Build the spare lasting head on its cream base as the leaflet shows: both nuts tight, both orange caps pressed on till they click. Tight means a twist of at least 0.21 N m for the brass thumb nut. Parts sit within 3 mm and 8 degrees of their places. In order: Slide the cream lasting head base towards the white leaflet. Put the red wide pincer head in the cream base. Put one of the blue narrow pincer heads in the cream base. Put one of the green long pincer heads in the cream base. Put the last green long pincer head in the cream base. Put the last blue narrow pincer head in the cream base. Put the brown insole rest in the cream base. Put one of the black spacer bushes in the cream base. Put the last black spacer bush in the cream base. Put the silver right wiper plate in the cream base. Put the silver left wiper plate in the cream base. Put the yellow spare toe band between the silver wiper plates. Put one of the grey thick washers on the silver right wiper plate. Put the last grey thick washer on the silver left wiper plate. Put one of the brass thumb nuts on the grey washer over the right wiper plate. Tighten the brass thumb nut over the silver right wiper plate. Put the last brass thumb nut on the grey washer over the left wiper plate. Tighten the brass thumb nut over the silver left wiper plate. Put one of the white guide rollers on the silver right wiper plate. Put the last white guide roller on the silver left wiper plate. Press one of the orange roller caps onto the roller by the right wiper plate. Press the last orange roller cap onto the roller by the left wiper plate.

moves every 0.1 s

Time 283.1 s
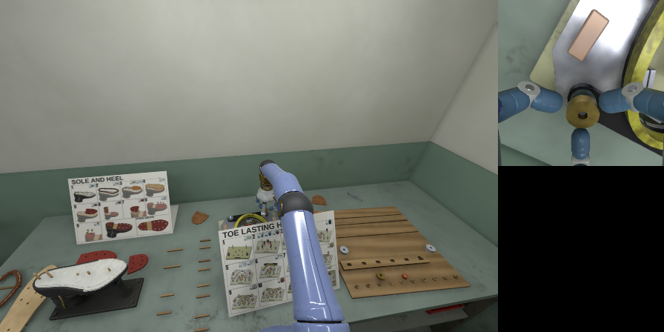C533 R523681423501600500403500474037t500473633i523513632m477513633e532598345

R500499500500441501500
R500500500500442500500
R499500500501442500500
R500500500501444500500
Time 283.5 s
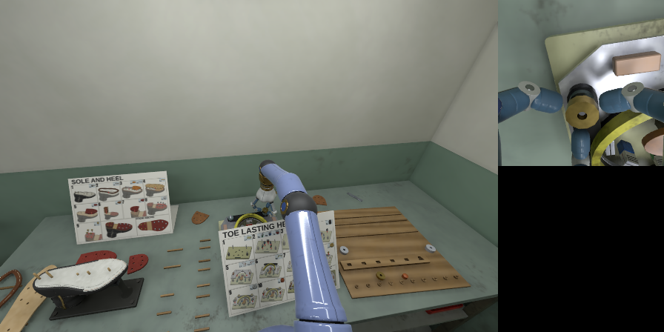C533 R523680424501600500464501407037t500473633i523513632m477513633e535598345

R501499500500460500500
R500500500500482500500
hold
Rt500502500i499500500m502500500
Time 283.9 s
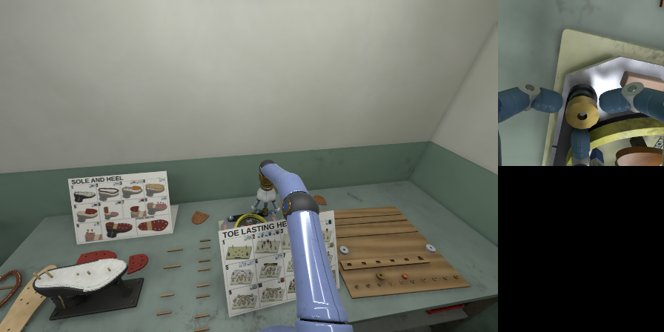C533 R523680424501600501490501401037t500474633i523513632m477513633e536599346

Rt500508500i494497500m507497500
Rt500508500i492496500m507496500
Rt500502499i497499499m503498498
Rt500501498i496498497m505497496
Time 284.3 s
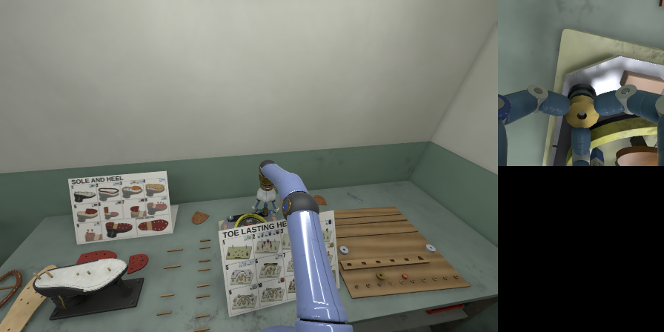C533 R523680424501600501489501401026t500480633i519511633m481511633e536598346

Rt500502496i494497495m507496494
Rt500500499i498499498m503498498
Rt500500499i497498499m504498498
Rt500501500i496498498m505497497
Rt500502499i495497497m506496496
Rt500503499i494497496m507496495
R501499500500501500500t500504498i493496495m509495494
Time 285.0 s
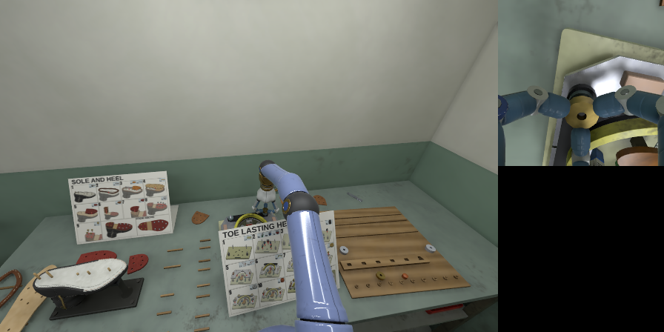C533 R522681423501600501489501401025t500481630i518510631m481510631e536598345

R501499500500519500500
R501499500500541500500
R501499500499555500500m508495495
R500499500499558500500
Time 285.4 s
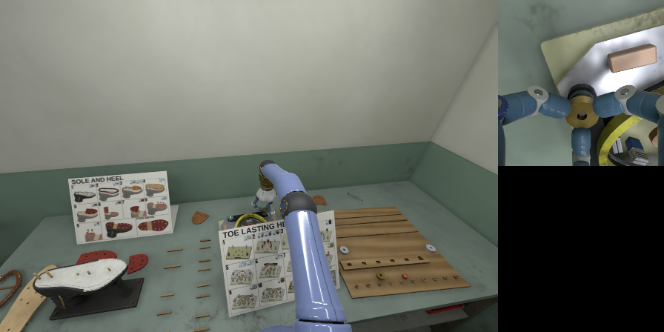C533 R523681423501600500445501416024t500481630i518510631m482511631e535598345

R500499500500560500500
R500499500500560500500
R500499500499559500500i492497496
R500499500499558500500
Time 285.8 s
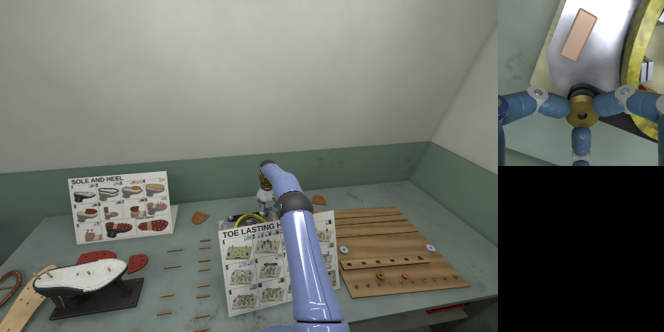C533 R523681423500600499400500496024t500481630i518509631m483510631e532598345

R500499500500558499500
R500499499500559499500m507496496
R500499500500559500500
R500499500500559500500
